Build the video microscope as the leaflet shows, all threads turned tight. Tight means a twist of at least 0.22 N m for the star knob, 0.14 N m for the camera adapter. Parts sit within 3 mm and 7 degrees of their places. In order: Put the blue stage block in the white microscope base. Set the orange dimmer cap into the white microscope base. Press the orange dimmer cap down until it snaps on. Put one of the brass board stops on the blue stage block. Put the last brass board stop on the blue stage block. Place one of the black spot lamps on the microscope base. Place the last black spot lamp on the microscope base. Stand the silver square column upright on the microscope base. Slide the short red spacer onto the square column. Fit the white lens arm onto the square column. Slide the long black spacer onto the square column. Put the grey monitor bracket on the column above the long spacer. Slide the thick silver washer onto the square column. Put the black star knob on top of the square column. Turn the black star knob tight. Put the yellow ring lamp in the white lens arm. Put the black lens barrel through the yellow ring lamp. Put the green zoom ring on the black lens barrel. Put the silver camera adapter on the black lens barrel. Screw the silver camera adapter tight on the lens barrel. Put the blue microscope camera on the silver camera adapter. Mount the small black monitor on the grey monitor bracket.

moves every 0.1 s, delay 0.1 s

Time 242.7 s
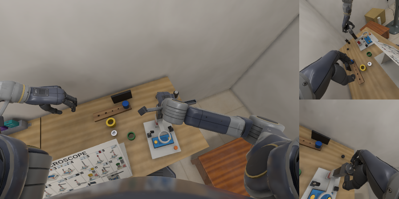C561 R515646322499600501491499600030t515516607i516578608m506544574r490540566l479539559e594610281 L418621307499600501407499463034t515478624i524429626m506429625r490460566l479461560e398611237 E500560

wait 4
L501500499
hold
hold
R501489499
R501477499
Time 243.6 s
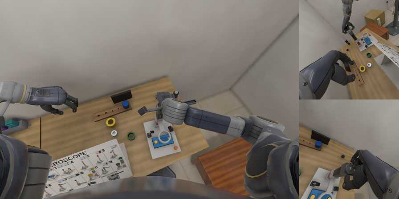C561 R515647322499600501491499600030t515516607i516578608m506544574r490540566l479539559e595610281 L419621306500600500407500464034t515478624i524429626m506429625r490460566l479461560e398611237 E500560

R500471499
R500470498t501499500
R501472498
R501477499
R501487499
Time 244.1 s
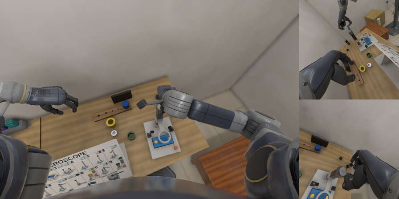C561 R515632322499600501491499600031t516516607i516578608m506544574r490540566l479539559e591608286 L419621306500600500407500464034t515478624i524429626m506429625r490460566l479461560e398611237 E500560

hold
hold
hold
B501498504
B502493516
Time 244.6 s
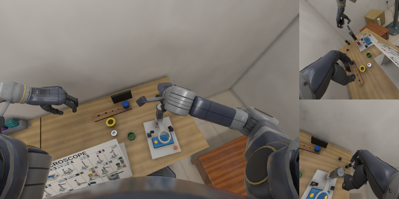C561 R515629322499600501491499600031t516515607i516578608m506544574r490540566l479539559e590608287 L419621306500600500407500464034t515478624i524429626m506429625r490460566l479461560e398611237 E500560

B503487532
B504481547
B506476558
B507473565
B507473567
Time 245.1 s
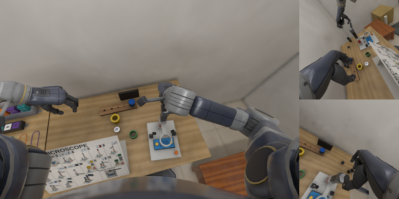C560 R515629322499600501491499600031t516515607i516578608m506544574r490540566l479539559e591608285 L420621307500600500407500464034t515478624i524429626m506429625r490460566l479461560e398611240 E500560

L500500500 B507474565
B506477557
B505482546
B503488531
B501494515
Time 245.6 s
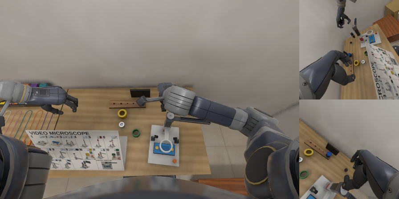C561 R515629322499600501491499600031t516515607i516578608m506544574r490540566l479539559e590608286 L419621306500600500407500464034t515478624i524429626m506429625r490460566l479461560e397611238 E500560

hold
hold
hold
hold
hold
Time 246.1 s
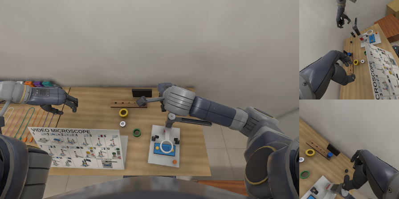C560 R515629322499600501491499600031t516515607i516578608m506544574r490540566l479539559e591608288 L419622306500600500407500464034t515478624i524429626m506429625r490460566l479461560e399611237 E500560

hold
hold
hold
R500499498
hold
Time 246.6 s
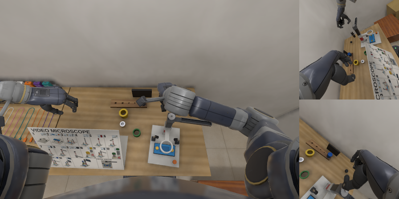C561 R515629322499600501491499600031t516515607i516578608m506544574r490540566l479539559e590608287 L419621306500600500407500464034t515478624i524429626m506429625r490460566l479461560e398611237 E500560

R501500499t500499502i500503504m500499502
Rt501494510i501510512m499502517
Rt503484515i503519516m498517538
Rt499477512i507524510m499551545
Rt499481506i505512505m501554532
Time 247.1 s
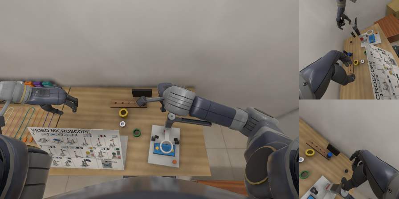C561 R515629322499600501491499600055t518504621i518595623m505552605r490540566l479539559e590608287 L419621306500600500407500464034t515478624i524429626m506429625r490460566l479461560e398611237 E500560

Ri504503501m502537512
Rt499496500i502501500m501520501
Rt499498499m500509499
hold
Rt499499500
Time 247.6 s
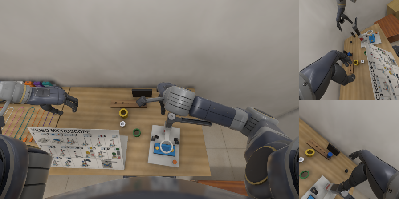C561 R515629322499600501491499600096t516489623i523605625m506605626r490540566l479539559e591608287 L419621306500600500407500464034t515478624i524429626m506429625r490460566l479461560e398611237 E500560

hold
hold
R509505509499494500500t500510502i500495501m500495500
R518511520498488500500t500516502i500488501m500488500
R526517527497484499500t500515501i500487501
R529523530496482499500t500510500i500489500m500489500
